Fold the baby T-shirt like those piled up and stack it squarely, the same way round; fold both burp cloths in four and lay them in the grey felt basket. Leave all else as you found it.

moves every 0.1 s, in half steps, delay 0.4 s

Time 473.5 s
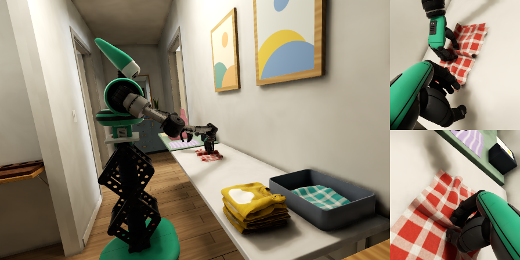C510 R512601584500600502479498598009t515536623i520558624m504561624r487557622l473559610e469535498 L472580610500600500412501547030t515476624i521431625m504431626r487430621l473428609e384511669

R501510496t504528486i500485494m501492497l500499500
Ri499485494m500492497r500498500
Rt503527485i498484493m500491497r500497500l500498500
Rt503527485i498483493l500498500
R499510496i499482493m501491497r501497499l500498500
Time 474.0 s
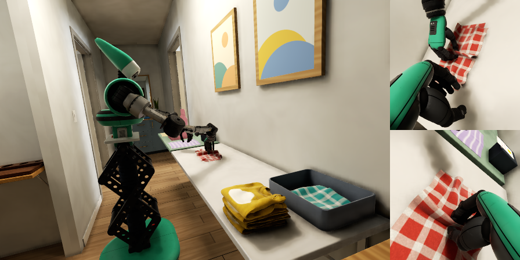C510 R512601584500600502480499598001t516541621i521556623m504558624r487557622l473559610e469535498 L472580610500600500412501547030t515476624i521431625m504431626r487430621l473428609e384511669

Rt504528485l500498500
Rm500490496r500497499
Rt504529484i500481492l500498500
Rt505530484
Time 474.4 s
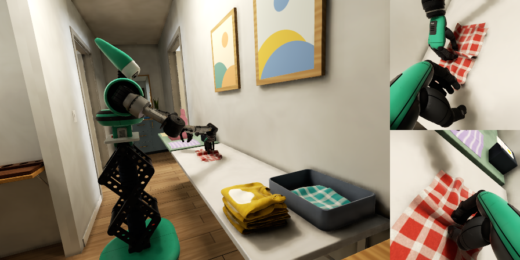C510 R512601584500600502479498598000t516542621i521556624m504557624r487555622l473556610e469535498 L472580610501600500412501547030t515476624i521431625m504431626r487430621l473428609e384511669

Rm501490496
Rt506530484
Rr500499500
Ri503480492l500499500
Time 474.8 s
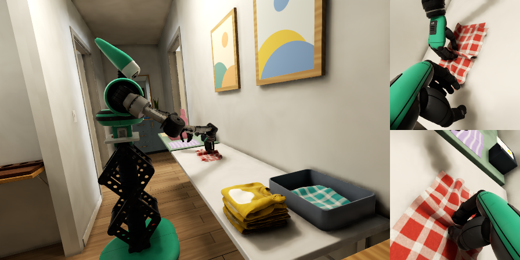C510 R512601584500600502479498598000t514542622i517556624m503556624r487553621l472554610e469535498 L472580610501600500412501547030t515476624i521431625m504431626r487430621l473428609e384510669

hold
R499506496r501499500
R497494495t505531483m501490495
R499482496r500498500
R501472498498500499500t505532483i500479491
R500468500l500499500
R500468500m500489495
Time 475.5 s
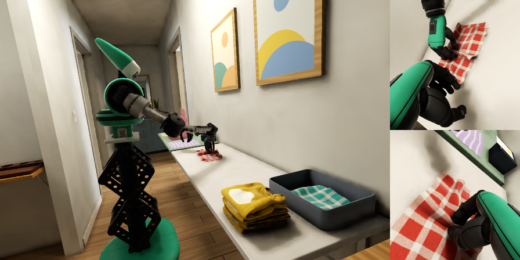C510 R512601584500600501479499598000t515542622i519556625m504556625r487552622l472553610e469535498 L472580610500600500412501547030t515476624i521431625m504431626r487430621l473428609e384511669

R500468500497502501500t504532482r501498500
R500468500t504533482i497478490m501488495l500499500
R500468500
R500468500
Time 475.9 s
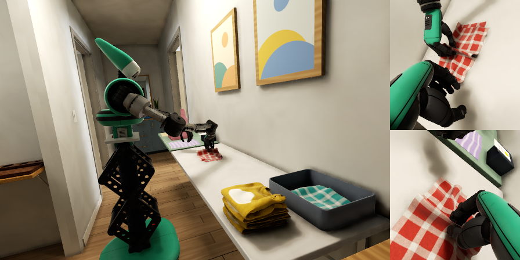C510 R512595584500600500479500598000t516542623i522556626m504556625r487551622l472552610e470534496 L472580610500600500412501547030t515476624i521431625m504431626r487430621l473428609e384510669

R500472500t504533481i498477489r500499500l500499500
R500478500
R500488500
R500494500
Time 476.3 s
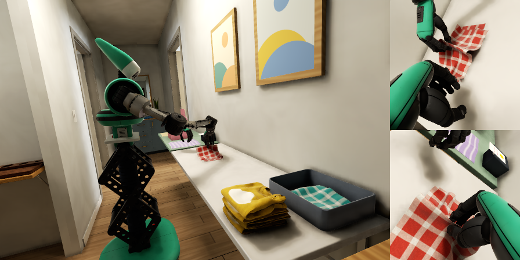C510 R512588584500600499480501598000t517543623i521556626m504555625r488549622l472551610e471532494 L472580610500600500412501547030t515476624i521431625m504431626r487430621l473428609e384510669

hold
hold
hold
hold
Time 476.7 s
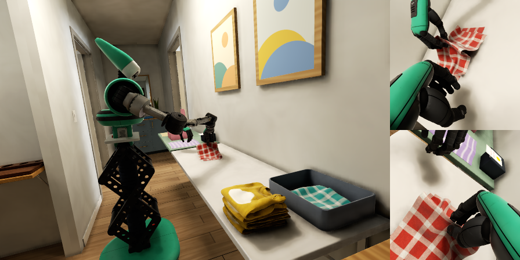C510 R512584584500600499480501598000t516543623i521556626m504555625r488548622l472550610e472531493 L472580610500600500412501547030t515476624i521431625m504431626r487430621l473428609e384510669

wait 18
R500492500
R500480500500498500500
R501468498500496500500
R501460498500496500500
R500456500500496500500
R500458500500496500500
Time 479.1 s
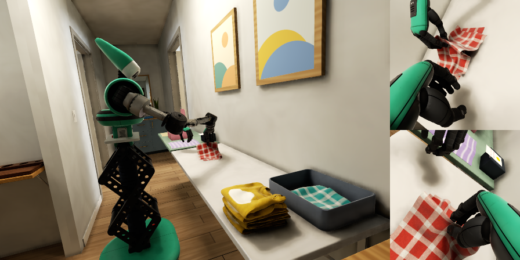C510 R512583584500600499480501598000t516543623i521556626m504555625r488548622l472550610e472531493 L472580610500600500412501547030t515476624i521431625m504431626r487430621l473428609e384511669

R503458499500496500500
R503456499500496500500e511478497
R501458498499496502500
R501458498
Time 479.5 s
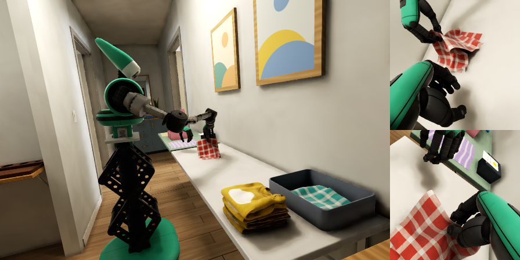C510 R513575583500600499477501597000t516543623i521556626m504555625r488548622l472550610e473528493 L472580610500600500412501547030t515476624i521431625m504431626r487430621l473428609e384510669

R503458499500498500500
R503456497500496500500
R503458497500496500500
R503458497500496500500
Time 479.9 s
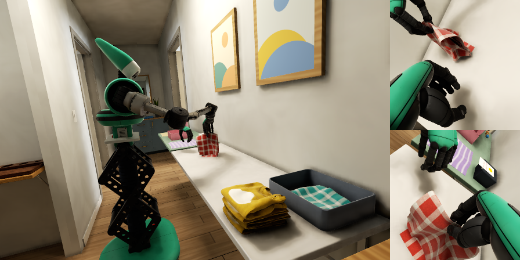C510 R513566583500600499474501597000t516543623i521556626m504555625r488548622l472550610e476524492 L472580610500600500412501547030t515476624i521431625m504431626r487430621l473428609e384510669

R504458495
R506458494500498500500
R506458494500498500500
R504460493500498500500
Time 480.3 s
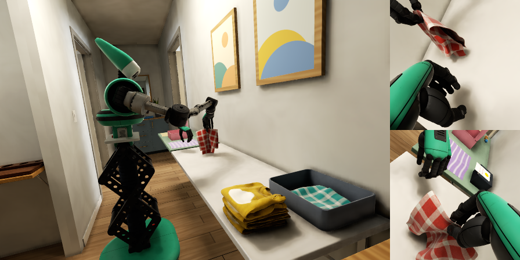C510 R514557583500600499472501596000t516543623i521556626m504555625r488548622l472550610e477521493 L472580610500600500412501547030t515476624i521431625m504431626r487430621l473428609e384511669

R504466495500498500500
R503476497
R501486498
hold
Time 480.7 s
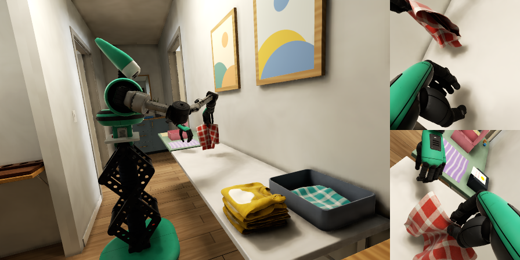C510 R515548581500600499470501595000t516543623i521556626m504555625r488548622l472550610e479517493 L472580610500600500412501547030t515476624i521431625m504431626r487430621l473428609e384511669

hold
hold
R500500500
hold
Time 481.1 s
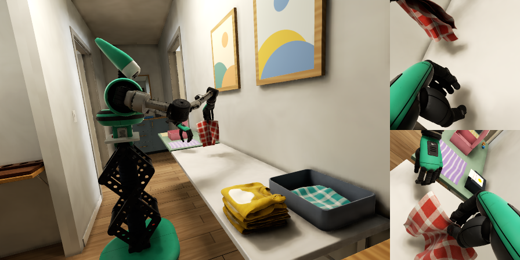C510 R515543581500600499469501595000t516543623i521556626m504555625r488548622l472550610e479515493 L472580610500600500412501547030t515476624i521431625m504431626r487430621l473428609e384511669

R500500500
hold
hold
hold
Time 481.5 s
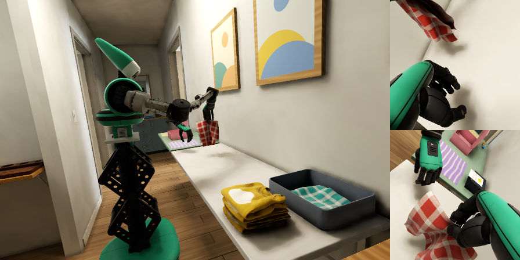C510 R515543581500600499469501595000t516543623i521556626m504555625r488548622l472550610e479515493 L472580610500600500412501547030t515476624i521431625m504431626r487430621l473428609e384511669

hold
hold
hold
hold
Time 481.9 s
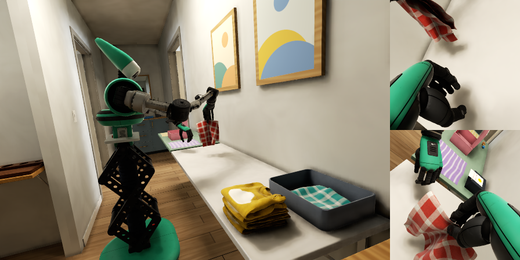C510 R516543581500600499469501595000t516543623i521556626m504555625r488548622l472550610e479515493 L472580610500600500412501547030t515476624i521431625m504431626r487430621l473428609e384511669

hold
hold
hold
hold
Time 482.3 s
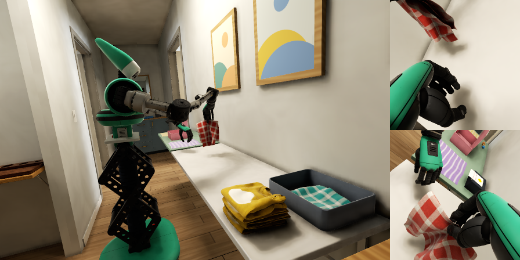C510 R516543581500600499469501595000t516543623i521556626m504555625r488548622l472550610e479515493 L472580610500600500412501547030t515476624i521431625m504431626r487430621l473428609e384511669

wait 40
R502494494 L501498509500506500500
R506488489 L504498520500512500500
R510482484 L506496532502518501500
R513478479 L508494539502522501500
R514476477502498501500 L511494544500526500500
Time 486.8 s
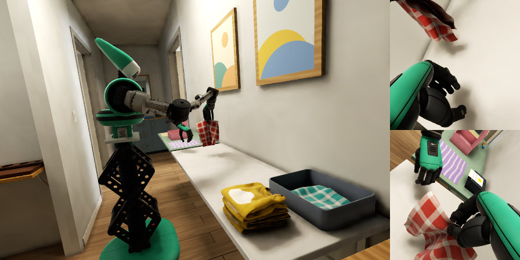C510 R516543580500600499469501595000t516543623i521556626m504555625r488548622l472550610e479515493 L472580610500600500412501547030t515476624i521431625m504431626r487430621l473428609e384511669

R514476477 L510494546500526500500
R512476477 L510494546500526500500
R511476479 L509494543500526500500
R510480482 L508496534502520501500
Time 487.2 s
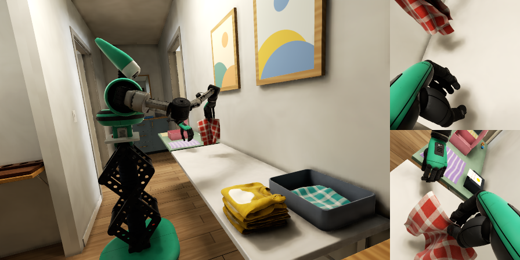C510 R518539577500600500469500595000t516543623i521556626m504555625r488548622l472550610e480513492 L474579617500600500420500560030t515476624i521431625m504431626r487430621l473428609e384508670

R509486486 L505496523502514501500
L503496511500508500500
hold
hold
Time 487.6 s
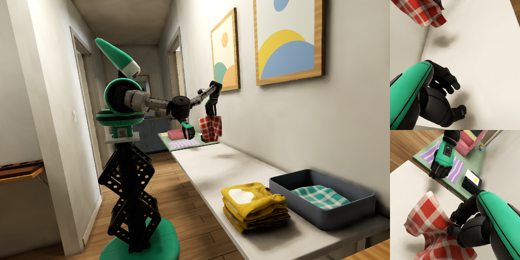C510 R521534572500600500468500595000t516543623i521556626m504555625r488548622l472550610e480511490 L476578626500600500433500574030t515476624i521431625m504431626r487430621l473428609e384508670

hold
hold
hold
hold
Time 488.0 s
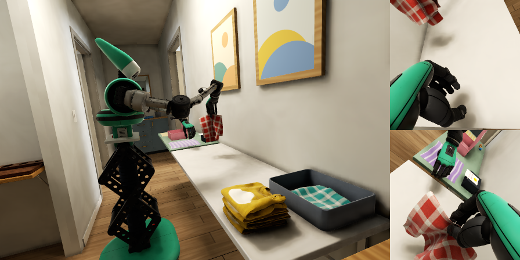C510 R522533571500600500468500595000t516543623i521556626m504555625r488548622l472550610e481510489 L476578629500600500437500577030t515476624i521431625m504431626r487430621l473428609e385508670

B500496500
B501491500
B502485500
R503500492 B503479499
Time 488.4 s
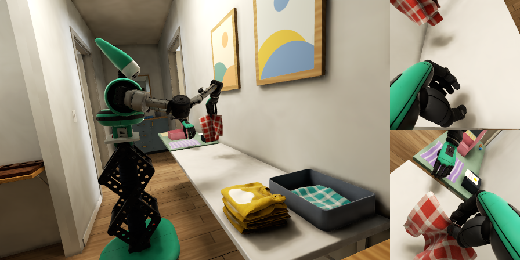C510 R522533571500600500468500595000t516543623i521556626m504555625r488548622l472550610e481510489 L476578629500600500436500577030t515476624i521431625m504431626r487430621l473428609e385508670

B503473499
B503468499
B504463500
B505458500
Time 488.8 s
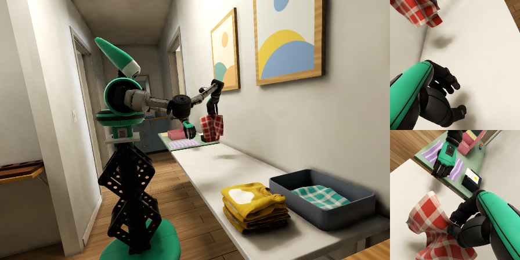C510 R523533567500600500468500595000t516543623i521556626m504555625r488548622l472550610e482510486 L478578625500600500436500577030t515476624i521431625m504431626r487430621l473428609e387508666

L501500498 B505453499
B506449498
B506445499
B506441499
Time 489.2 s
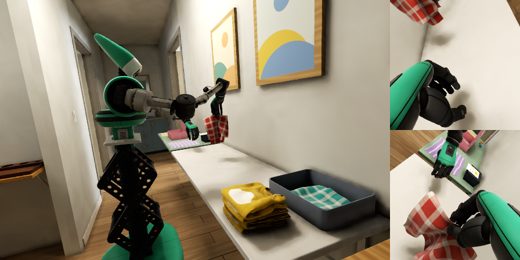C510 R530533553500600500469500595000t516543623i521556626m504555625r488548622l472550610e488510473 L484578611500600500437500577030t515476624i521431625m504431626r487430621l473428609e393508654

B507438499
B508436499
B507434498
B507432498
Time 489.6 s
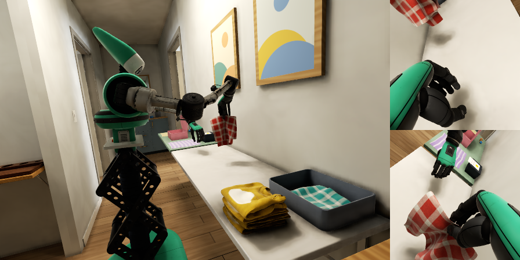C510 R540533531500600500469500595000t516543623i521556626m504555625r488548622l472550610e497510453 L494578589500600500437500578030t515476624i521431625m504431626r487430621l473428609e402508634

B508430499
B508430499
B508430498
B508430498
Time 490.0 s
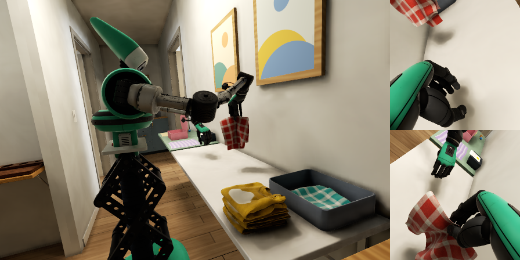C510 R551533504500600500470500595000t516543623i521556626m504555625r488548622l472550610e508510427 L507578563500600500437500578030t515476624i521431625m504431626r487430621l473428609e414508608

B508431499
B507432499
B507434499
B507436499
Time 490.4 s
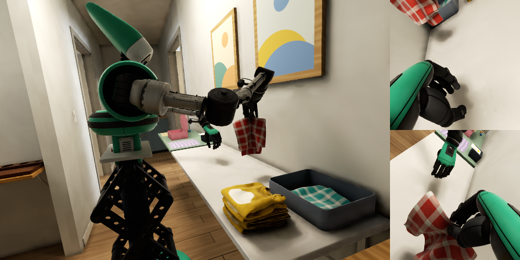C510 R564533475500600500470500595000t516543623i521556626m504555625r488548622l472550610e520510398 L520578534500600500438500578030t515476624i521431625m504431626r487430621l473428609e428508580

B507439498
B506442498
B506446499
B506449499
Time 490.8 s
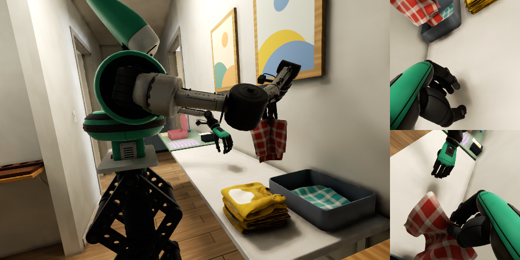C510 R576533448500600500470500595000t516543623i521556626m504555625r488548622l472550610e532510370 L532578507500600500438500578030t515476624i521431625m504431626r487430621l473428609e440508553

B505454499
B504459499
B504464499
B504469500
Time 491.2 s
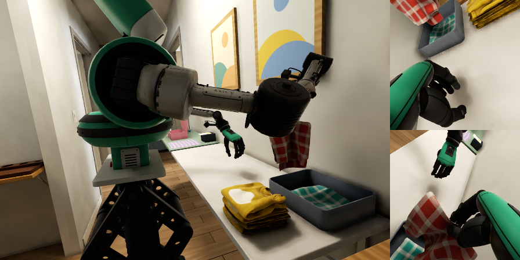C510 R586533424500600500471500596000t516543623i521556626m504555625r488548622l472550610e542510347 L542578483500600500438500579030t515476624i521431625m504431626r487430621l473428609e451508529

B503474500
B502479499
B502486499
B501492500
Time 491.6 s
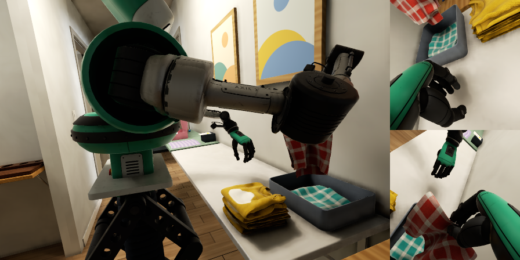C510 R593533408500600500471500596000t516543623i521556626m504555625r488548622l472550610e550510329 L549578467500600500438500579030t515476624i521431625m504431626r487430621l473428609e459508512

hold
hold
hold
hold
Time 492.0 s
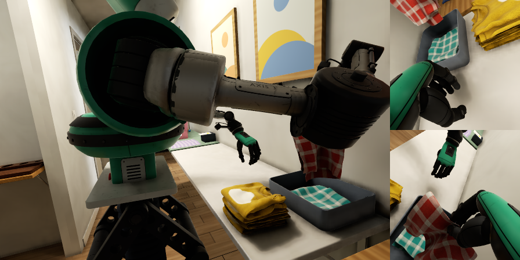C510 R597533400500600501471499596000t516543623i521556626m504555625r488548622l472550610e553510321 L553578459500600501439499579030t515476624i521431625m504431626r487430621l473428609e463508504

hold
hold
hold
hold
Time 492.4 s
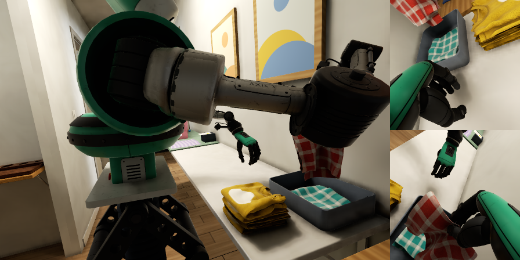C510 R596533400500600500471500596000t516543623i521556626m504555625r488548622l472550610e554510320 L553578460500600500438500579030t515476624i521431625m504431626r487430621l473428609e463508503

hold
hold
hold
hold
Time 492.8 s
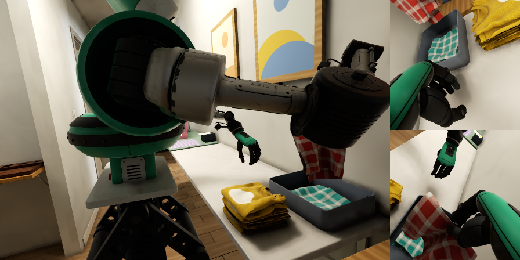C510 R597533400500600500471500596000t516543623i521556626m504555625r488548622l472550610e554510320 L553578459500600500439500579030t515476624i521431625m504431626r487430621l473428609e463508503

hold
hold
hold
hold
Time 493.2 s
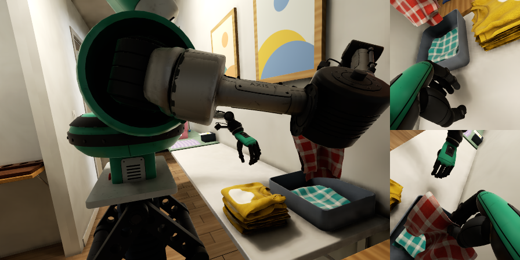C510 R597533400500600500471500596000t516543623i521556626m504555625r488548622l472550610e554510320 L553578459500600500438500579030t515476624i521431625m504431626r487430621l473428609e463508503

hold
hold
hold
hold
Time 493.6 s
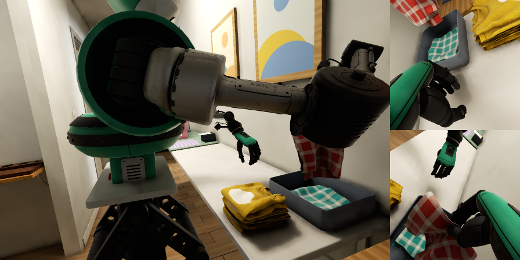C510 R597533400500600500471500596000t516543623i521556626m504555625r488548622l472550610e554510320 L553578460500600500438500579030t515476624i521431625m504431626r487430621l473428609e463508503

hold
hold
hold
hold
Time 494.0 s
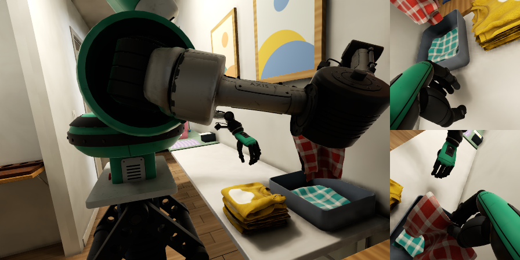C510 R597533400500600500471500596000t516543623i521556626m504555625r488548622l472550610e554510320 L553578459500600500439500579030t515476624i521431625m504431626r487430621l473428609e463508503

hold
hold
hold
hold
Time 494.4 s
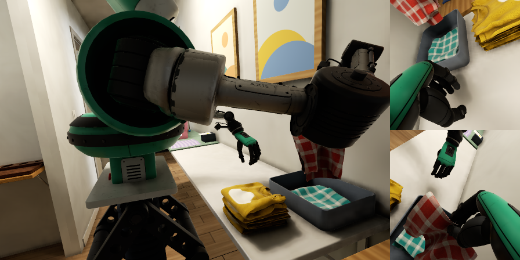C510 R597533400500600500471500596000t516543623i521556626m504555625r488548622l472550610e554510320 L553578459500600500439500579030t515476624i521431625m504431626r487430621l473428609e463508503

hold
hold
hold
hold
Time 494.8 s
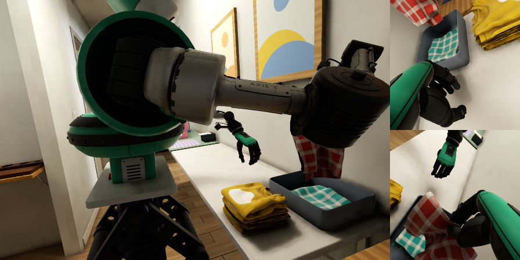C510 R597533400500600500471500596000t516543623i521556626m504555625r488548622l472550610e554510320 L553578459500600500439500579030t515476624i521431625m504431626r487430621l473428609e463508503

hold
hold
hold
hold
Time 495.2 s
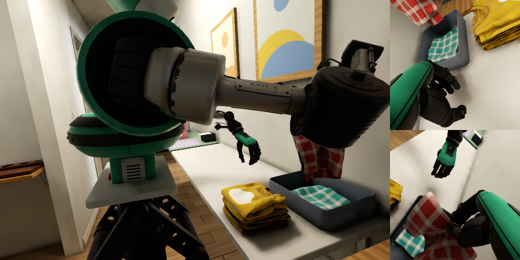C510 R597533400500600500471500596000t516543623i521556626m504555625r488548622l472550610e554510320 L553578459500600500439500579030t515476624i521431625m504431626r487430621l473428609e463508503

hold
R507500490
R515500477
R524498463500498500500
R529498454
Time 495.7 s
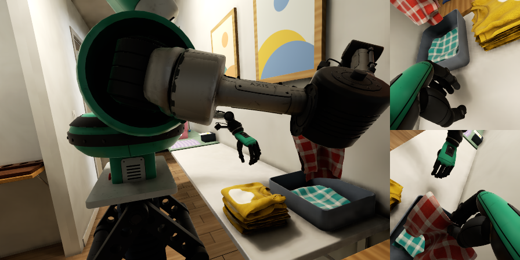C510 R597533400500600500471500596000t516543623i521556626m504555625r488548622l472550610e554510320 L553578459500600500439500579030t515476624i521431625m504431626r487430621l473428609e463508503

R529500452500498500500
R527502452
R525502453498498499500
R522502455
